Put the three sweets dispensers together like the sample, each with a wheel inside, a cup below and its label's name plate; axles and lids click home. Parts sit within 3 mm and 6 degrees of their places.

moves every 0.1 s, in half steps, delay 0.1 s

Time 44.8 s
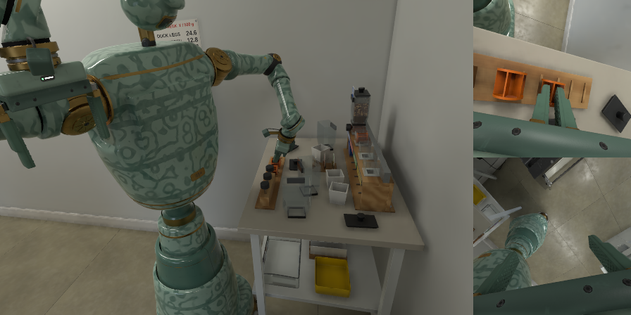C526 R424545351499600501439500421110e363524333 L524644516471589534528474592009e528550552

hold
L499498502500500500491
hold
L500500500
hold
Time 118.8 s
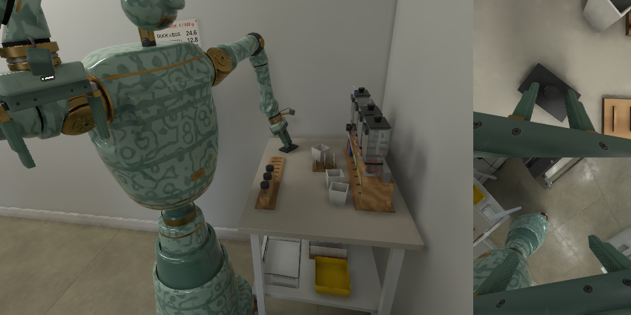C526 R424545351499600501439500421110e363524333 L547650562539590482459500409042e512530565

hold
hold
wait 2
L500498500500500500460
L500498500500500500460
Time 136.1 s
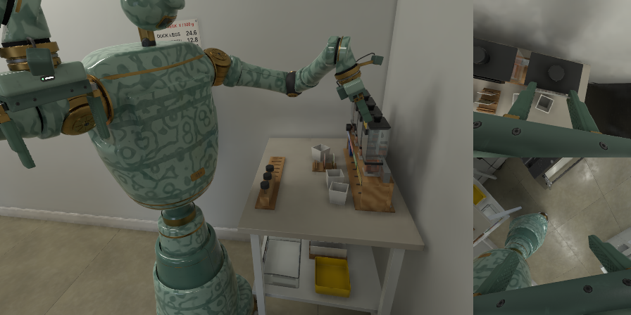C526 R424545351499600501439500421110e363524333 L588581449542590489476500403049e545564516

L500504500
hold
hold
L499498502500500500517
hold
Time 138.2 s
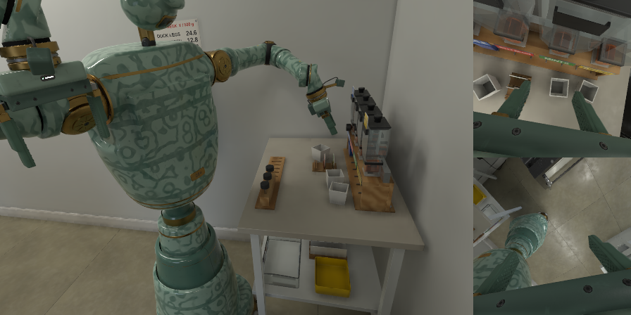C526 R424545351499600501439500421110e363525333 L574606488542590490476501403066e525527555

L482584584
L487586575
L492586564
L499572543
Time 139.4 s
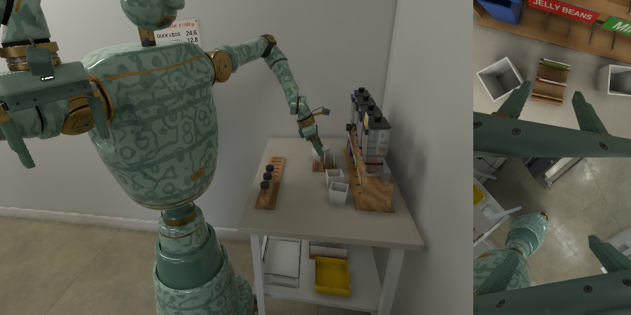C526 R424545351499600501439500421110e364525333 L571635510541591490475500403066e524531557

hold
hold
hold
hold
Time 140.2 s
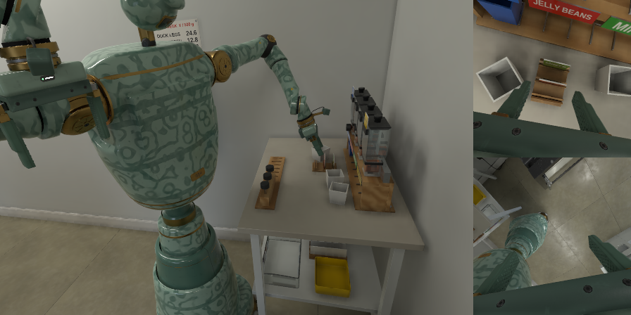C526 R424545351499600501439500421110e364525333 L572635509541591490475500403066e524533557

L512530497
L514532497
L512528497
L508522497
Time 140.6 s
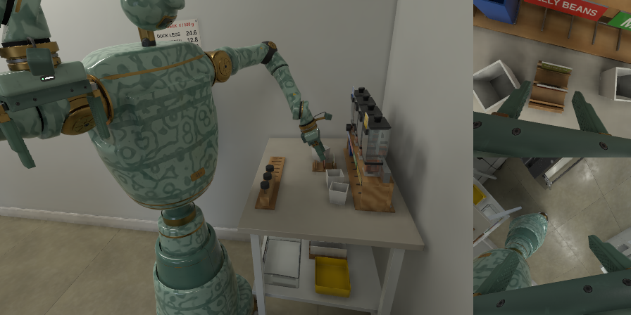C526 R424545351499600501439500421110e364525333 L575642509541590489475500403066e525541556

L505512498
hold
hold
hold
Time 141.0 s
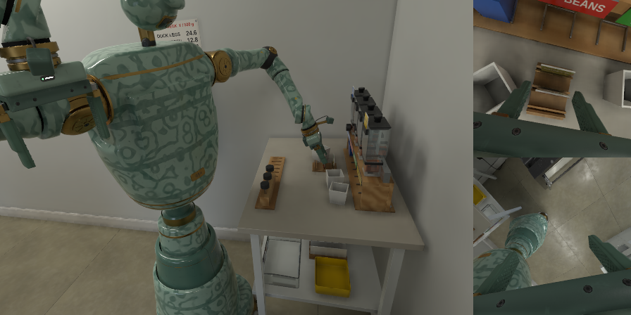C526 R424545351499600501439500421110e364525333 L576644508541590489475500403066e525543556

L500498500500500500480
hold
hold
hold
L497486501
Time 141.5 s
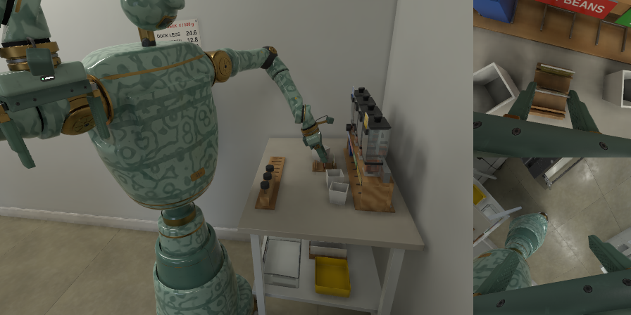C526 R424545351499600501439500421110e364525333 L576644508541590490475500403049e525543556

L497464501500500500496
L504434500
L510404498
L518388499
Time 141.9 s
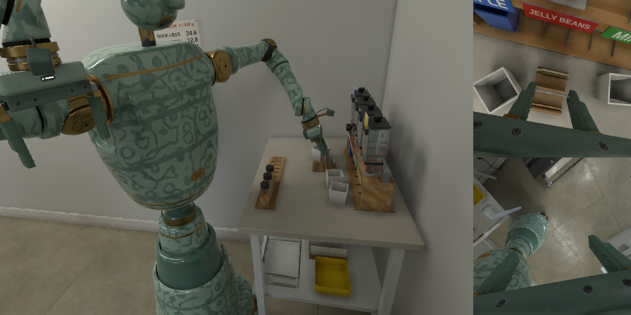C526 R424545351499600501439500421110e364525333 L576631508542590490475501403049e524531556

L529380497
L539378495
L544380493499500502500
L548380494
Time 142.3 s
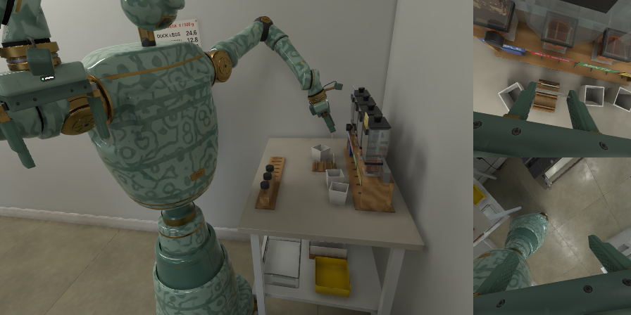C526 R424545351499600501439500421110e364525333 L584604507541591490475501403049e521511553

L548380494
L548382494
L550386495497500501500
L548416494
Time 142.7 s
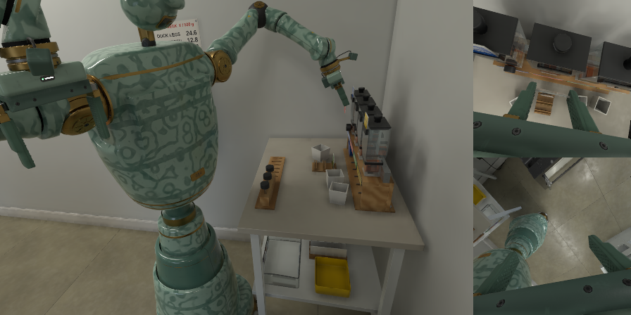C526 R424545351499600501439500421110e364525333 L595579506541591490475500403049e518501550

L539462495
L528496497
hold
hold
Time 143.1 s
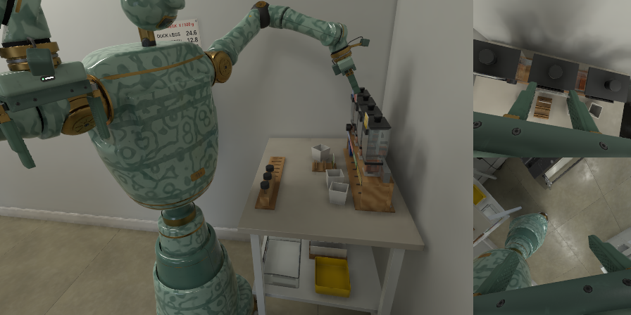C526 R424545351499600501439500421110e364525333 L602574505540591489475500403049e521502548

hold
hold
L500502500
L503506499501500498500
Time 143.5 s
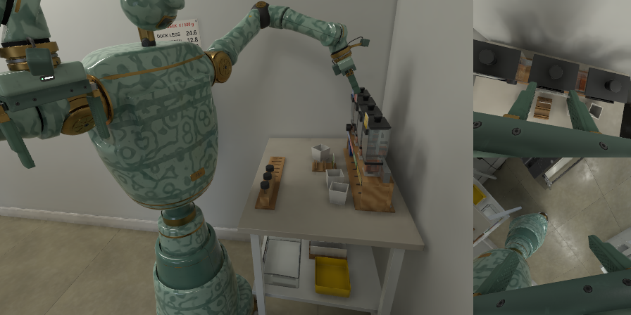C526 R424545351499600501439500421110e364525333 L601574505541591489475500403049e521503548

L503508497
L502510496501500498500
L501510498
L500510500
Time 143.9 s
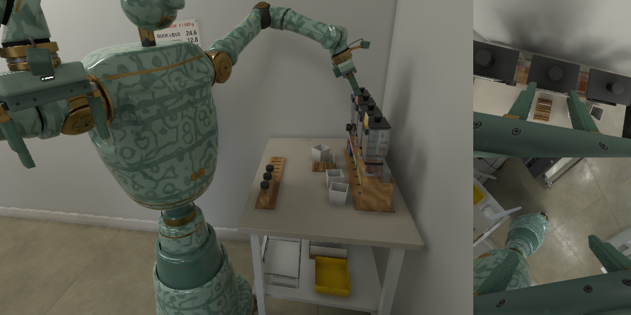C526 R424545351499600501439500421110e364525333 L602577505542590490475501403049e522503548

L500510500
L500512500
L500510500
L499510502
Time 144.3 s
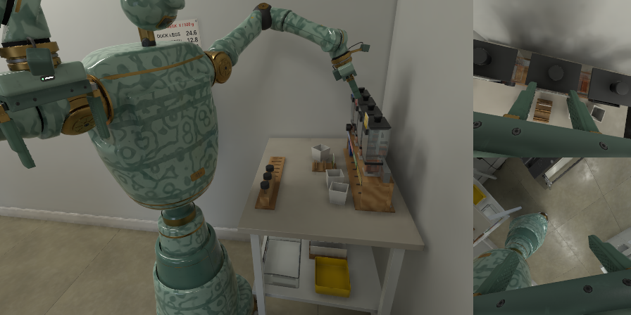C526 R424545351499600501439500421110e364525333 L602579505542590490475501403049e523504548

L499510502
L498510499
L498506499
hold
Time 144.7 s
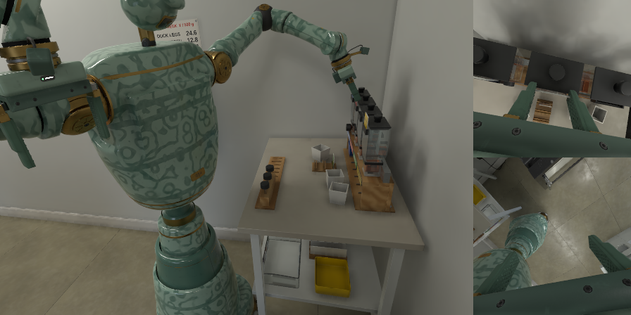C526 R424545351499600501439500421110e364525333 L602581505542590490475501403049e523505548

hold
L499498502500500500517
hold
L500500500
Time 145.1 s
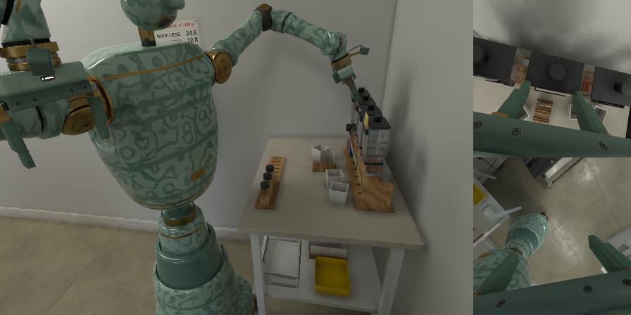C526 R424545351499600501439500421110e364525333 L602581505542590490475501403066e523505548

hold
L497494501
L488474503
L474468504
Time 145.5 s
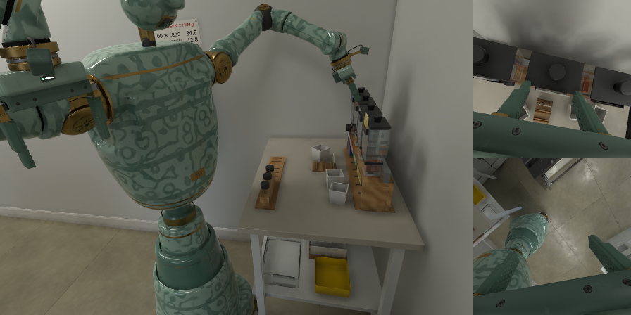C526 R424545351499600501439500421110e364525333 L601579505542590490475501403066e522504548

L458494506501500498500
L446534509500500496500
L450576511499500493500
L455604509497500492500e504530517
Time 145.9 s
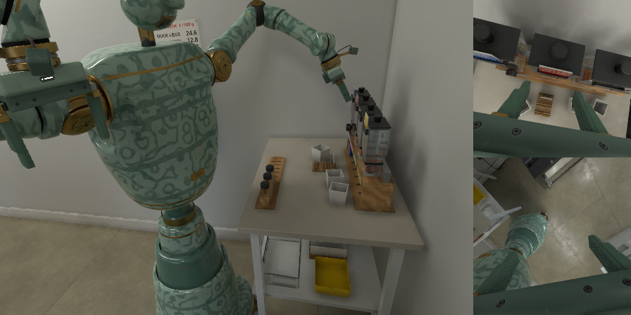C526 R423545351499600501439500421110e364525333 L591585507545589490475501403066e516501551

L456616505497500492500e512560527
L459616504498500490500
L461614505498500488500
L464614502498500488500
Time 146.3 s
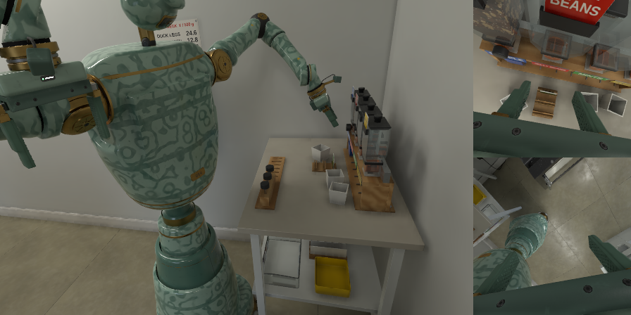C526 R424545351499600501439500421110e364525333 L582611508551585487475500403066e519517557

L474612500498500490500
L485606500497500492500
L498578499
L505552498
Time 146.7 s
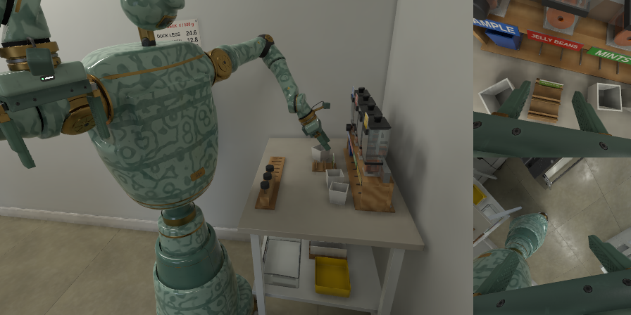C526 R424545351499600501439500421110e363525333 L578633508555582485475499403066e523535558

L507522499
hold
L500498500
hold
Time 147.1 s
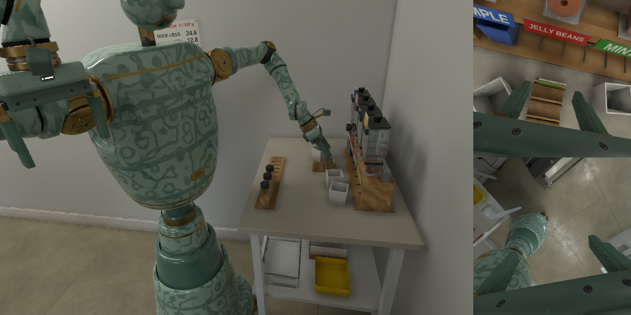C526 R424545351499600501439500421110e363525333 L579636507555582486475500403066e523538557

hold
hold
hold
hold
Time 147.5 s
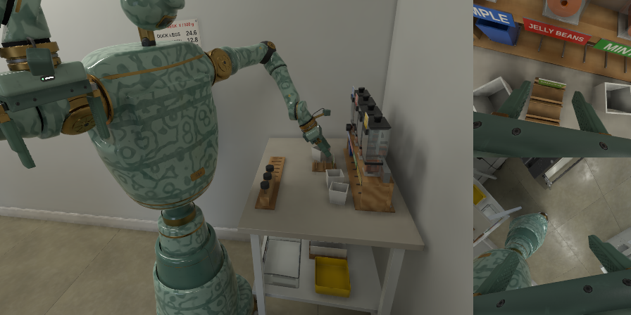C526 R424545351499600501439500421110e364525333 L579636507555582486475500403066e523538557

hold
hold
hold
hold
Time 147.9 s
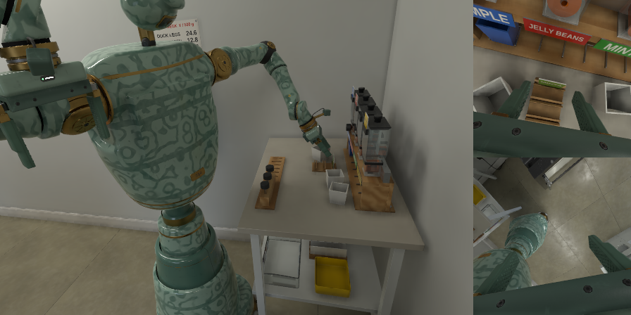C526 R424545351499600501439500421110e364525333 L579636507555582486475500403066e523538557

hold
hold
L500500500
L504510500502500496500
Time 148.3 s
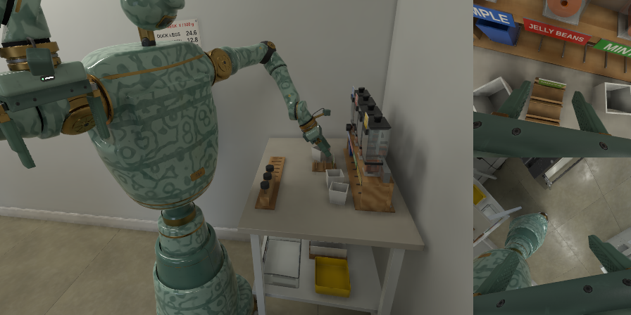C526 R424545351499600501439500421110e364525333 L579636507555582486475500403066e523538557

L512520497
L518526494499500497500
L521528496
L517526496
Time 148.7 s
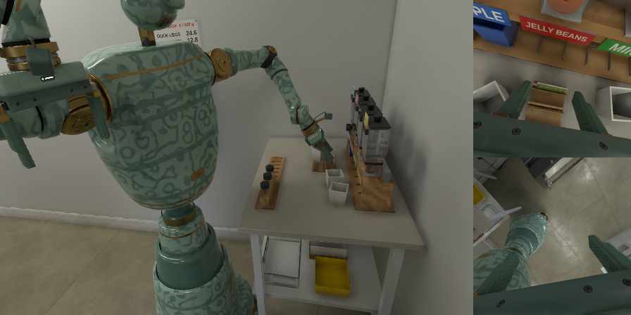C526 R424545351499600501439500421110e364525333 L583641507557581486475500403066e525544556

L512518497
L507508499
hold
hold
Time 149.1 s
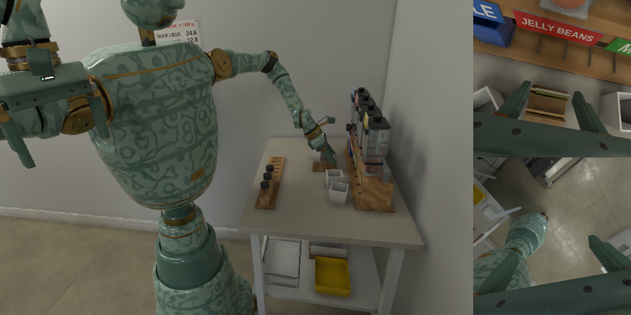C526 R424545351499600501439500421110e363525333 L584644506557581486475500403066e525547555

hold
L500500500500500500480
hold
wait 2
L500488500
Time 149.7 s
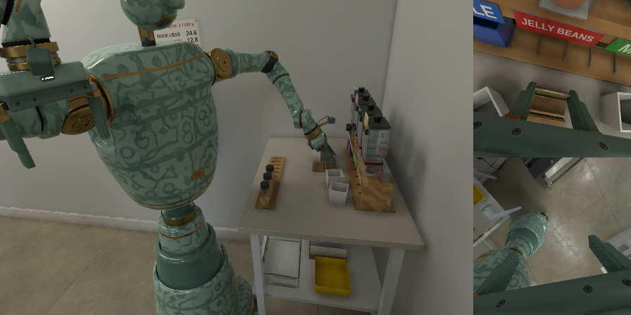C526 R424545351499600501439500421110e364525333 L584644506557581486475500403049e525547555

L500470500500500500496
L500444500
L500420496
L504402486
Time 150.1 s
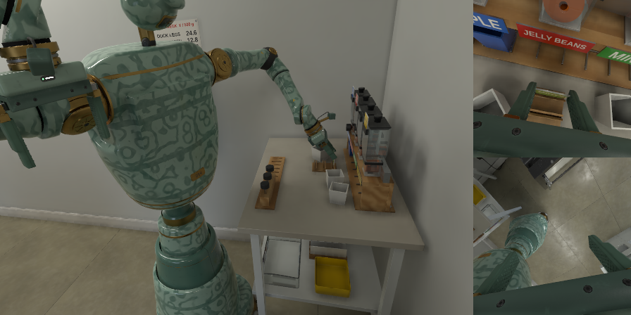C526 R424545351499600501439500421110e364525333 L584635506557581486475500403049e524539557

L507394473
L510394461
L513396455499500502500
L515396454
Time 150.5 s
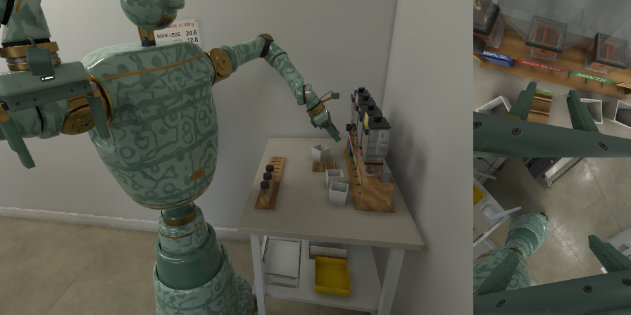C526 R424545351499600501439500421110e364525333 L586612499557581486475500403049e521529558

L515398454499502502500
L514396452
L514398452499500502500
L514402452498500504500
